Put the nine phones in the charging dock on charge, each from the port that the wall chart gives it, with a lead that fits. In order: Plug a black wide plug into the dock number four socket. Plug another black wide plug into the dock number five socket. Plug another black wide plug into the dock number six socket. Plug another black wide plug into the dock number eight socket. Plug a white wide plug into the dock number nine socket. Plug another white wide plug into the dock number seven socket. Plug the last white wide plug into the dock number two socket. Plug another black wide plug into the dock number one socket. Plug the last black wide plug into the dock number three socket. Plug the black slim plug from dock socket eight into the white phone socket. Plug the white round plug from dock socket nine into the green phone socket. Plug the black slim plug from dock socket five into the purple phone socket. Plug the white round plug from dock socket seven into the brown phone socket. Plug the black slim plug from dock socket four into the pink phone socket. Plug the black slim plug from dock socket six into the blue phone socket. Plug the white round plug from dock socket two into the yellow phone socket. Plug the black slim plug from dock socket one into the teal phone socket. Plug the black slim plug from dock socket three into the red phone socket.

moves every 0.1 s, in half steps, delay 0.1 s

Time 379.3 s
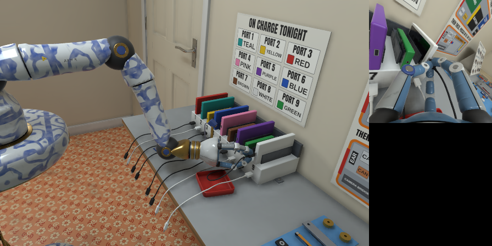C528 R555622427599500490490500401002t500498645i511504647m488505647e456550448

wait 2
Rt500510494i479491487m521490487
Rt500511493m522489486
R508500502i479490486
R507500504
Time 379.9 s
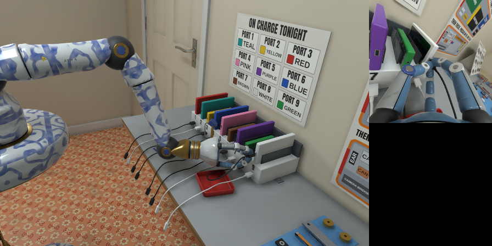C528 R555622427599500490490500401001t500499645i511505647m488505647e456550448

R509498504t500510494
R509498504
R510500503
R509500504
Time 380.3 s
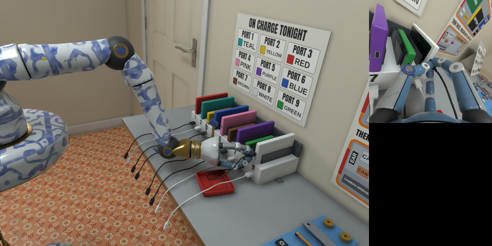C528 R556622428599501490490500401001t500499645i511504647m488505647e456551448

R509498504
R509498504
hold
hold
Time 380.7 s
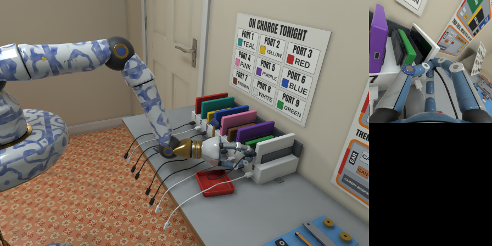C528 R556622428599501490490500401001t500499644i511505647m488505647e456551448

hold
R504500501t500517489i470486477m531484476
R500500500i472486479m529485478
Rt500506497i490495495m511494495
Rt500499500i501500500m499500500
Rt500498500i501501500m499501500
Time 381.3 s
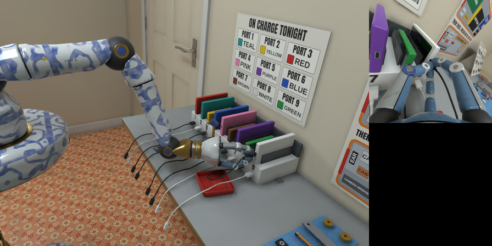C528 R556622428599501490490500400001t500499645i511504647m488505647e456551448

Rt500498500i501501500m499501500
Rt500497500i501501500m498501500
R501498498t500492500i503503499m496502499
Rt500490501i503503499m497502499
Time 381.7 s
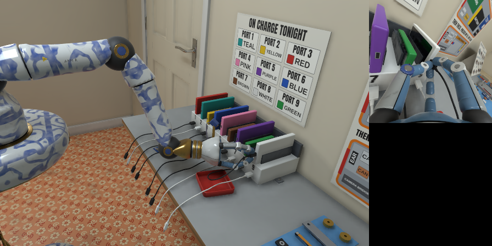C528 R556622428600501490490500400007t500497645i514506647m486507648e456551448

Ri502502500m500501500
Rt500495501i499500500m502500500
Ri497499500m503499500
R496500501t500498501
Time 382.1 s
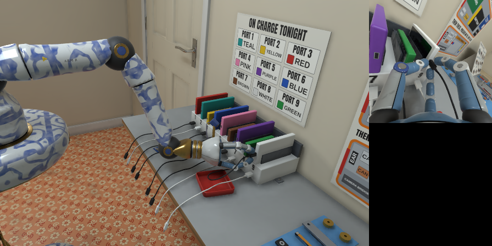C528 R556622428600501490490500400017t500487646i516508647m485508647e456551448

R491500504t500499501
R484500506
R480500507t500498500i502501500m499501499
R477500508e497490503
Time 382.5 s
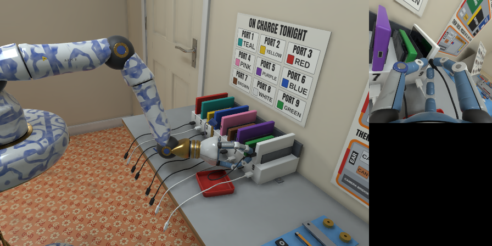C528 R554622428600501490490500400015t500485647i513507646m486508647e455550449

R475500508t500498500m498501500
R476498506i501501500
R480498507
R489500503
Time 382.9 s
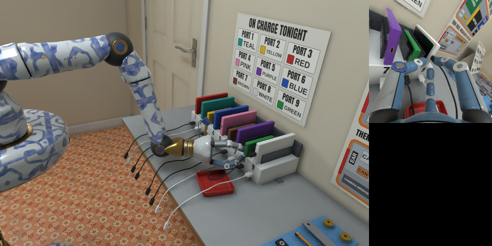C528 R549621430600501490490500400019t500483647i515508646m485508646e454548450

hold
hold
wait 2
R483490502
R467476501t500497500i502501500m498502500
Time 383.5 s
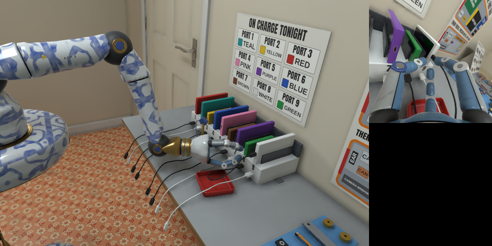C528 R548622430600501490490500400019t500483647i515509646m485508646e454548451

R453456498i503502500m497502500
R449444491
R447428482t500499500i501501500
R447418474e474414495
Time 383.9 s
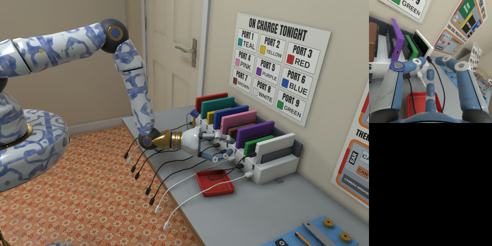C528 R539614430600501491491500400025t500480647i518510646m482510646e450538454

R451420475
R459428477
R466442481
R473454485
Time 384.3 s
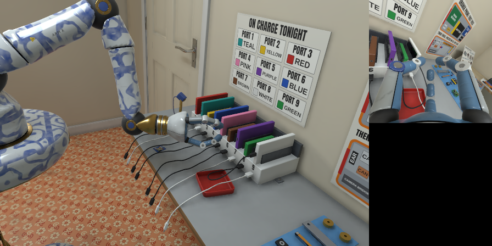C528 R528598425600501491491500400026t500479647i518510646m482510646e444521452

R486474492
hold
hold
hold
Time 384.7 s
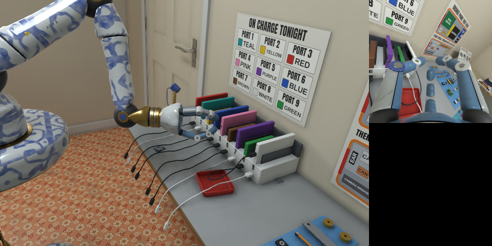C528 R525591423600501491491500400026t500479647i518510646m482510646e441516451

hold
R500502494502502501500
R497510481509506504500
R494520461519514505500e513494473
R490530444531522508500e520492458
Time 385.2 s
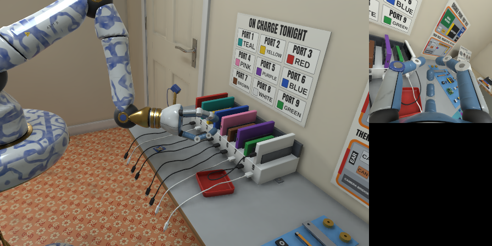C528 R525592421599502488488503401026t500479647i518510646m482510646e442516451

R485540426541528509500e525490446
R476548413549536509500e527490437
R465556404560544510500e524486424
R456562401567552505500e523484413
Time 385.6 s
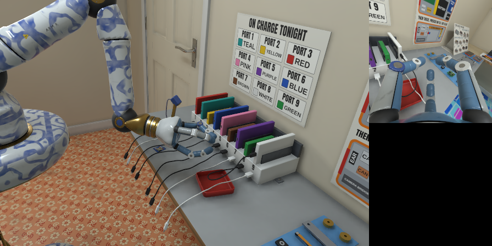C528 R521601406595513471468529410026t500479647i518511646m482510647e447514440

R446564401574558501500e518484401
R435562408579564498500e510480393
R428558419585570493500e499476386
R425554432586576488500e490476381
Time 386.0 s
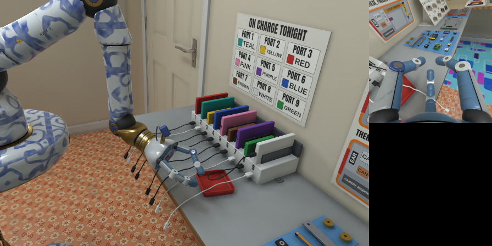C528 R509615385577537448439566456026t500479647i518511646m482511647e451511420

R427548448585580483500e478476380
R431536463584584479500e465474381
R438524477583586474500e455474387
R445516490579588473500e448478391
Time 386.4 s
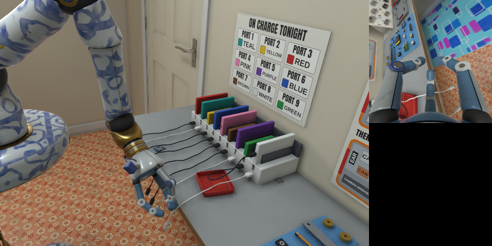C528 R493626374550565442447575539026t500479647i518511646m482511647e448507395

R455518507579594473500e447490397
R466518526579598475500e448504399
R479514540578600479500e449514404
R494500548575598483500e447518410
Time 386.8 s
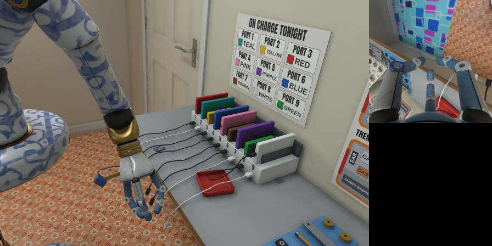C528 R483630376530586459508540591026t500479647i518511646m482510647e438504373

R506486547571592484500e445520419
R516472541564584484500e442518429
R522464533557572486500e446516440
R526460526548560490500e451514450
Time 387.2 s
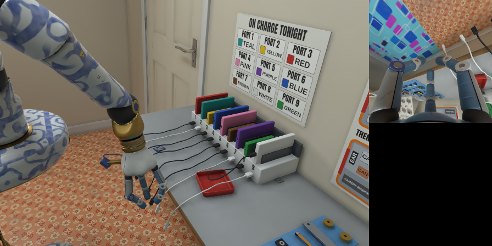C528 R483627386523597489569492571026t500479647i518511646m482510647e427508356

R524462519539548492500e459514460
R518470511529534493500e468510471
R511480505518520494500e480506482
R505492503509508498500e490504491
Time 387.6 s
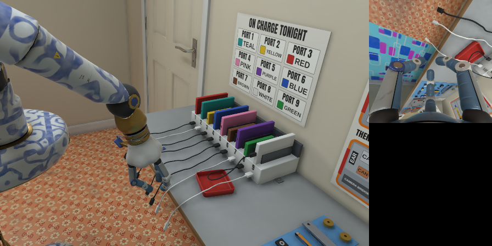C528 R488619391528596507589471536026t500479647i518511646m482510647e418510348

hold
R500500500
hold
R500500500
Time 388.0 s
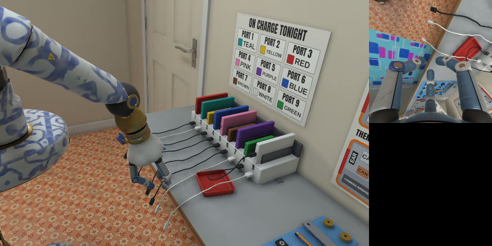C528 R489618391529595510590469532026t500479647i518511646m482510647e417510347

R498510501
R495524503502500501500
R493542502
R494556498
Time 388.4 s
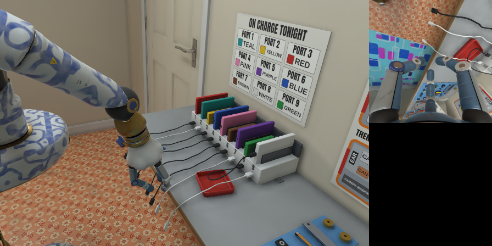C528 R488622392529595511590469531026t500479647i518511646m482510647e418512347

R492564498e525540490
R492566498e523548485
R493558496
R495548497
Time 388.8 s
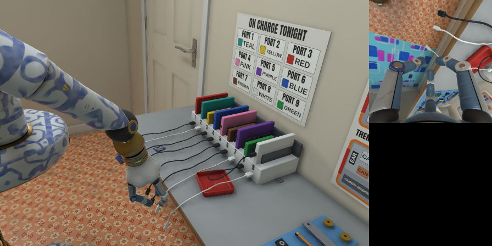C528 R487635391529595511590469531026t500479647i518511646m482510647e423520345

R496530499
hold
R500502500
hold
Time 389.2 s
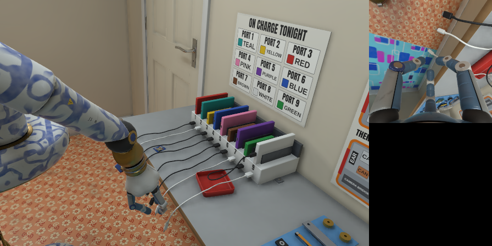C528 R486640391529595511590469531026t500479647i518511646m482510647e425525344

hold
R507516504497502497500
R514534508491502496500
R518544509489504495500
R516540508488504497500
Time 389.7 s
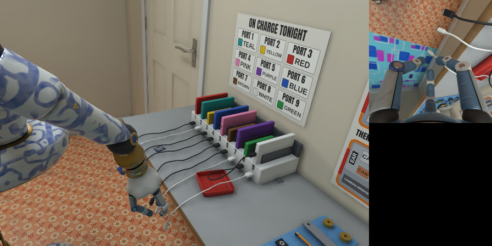C528 R488644391530595508590469531026t500479647i518511646m482510647e428528344

R509524504
hold
hold
hold
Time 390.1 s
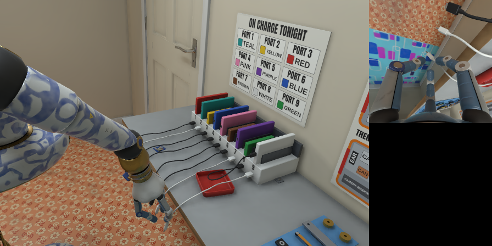C528 R490650392532595503590469531026t500479647i518511646m482510647e433534345

hold
R500508500501498496500
R500514500502494492500
R501518498502492492500
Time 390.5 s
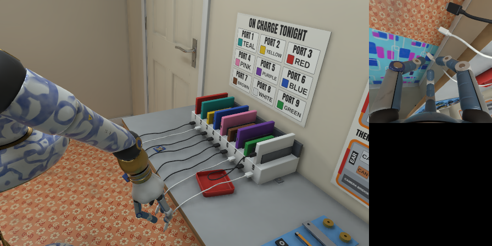C528 R490651392533594504589467532026t500479647i518511646m482510647e433535345

R502518499502492492500
R506522500502494494500
R508524500501496496500
R508524502
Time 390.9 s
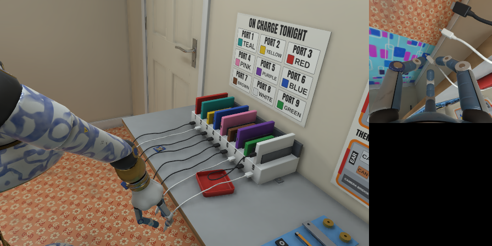C528 R491655392537593507586463536026t500479647i518511646m482510647e431540342

R508520502
R504512501
hold
hold
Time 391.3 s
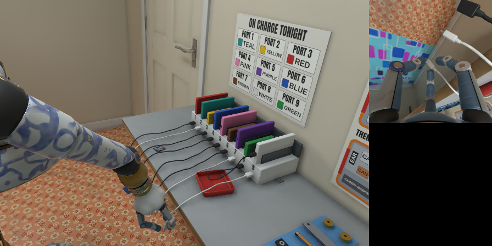C528 R492659393538592507585463537026t500479647i518511646m482510647e432545342

Rt500503500i498499500m502499500
Rt500505500i496498500m504498500
Rt500505500i496498500m504498500
Rt500505500i496497500m504498500
